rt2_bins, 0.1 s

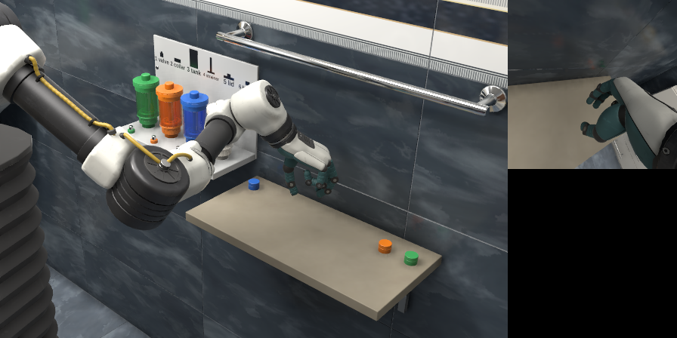R 423 -559 114, 7 4 -100, 51 -86 0, 35, tips 15 22 124, 24 72 126, 6 72 125, -10 41 66, -21 39 60. Base. Camera -667 -979 760, 80 39 -46, 45 -89 2

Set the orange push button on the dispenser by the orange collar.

0 128 128 128 128 128 128 162 128 128 128 128 128 128 128 128 128 128 128 128 128 128 128 126 117 128
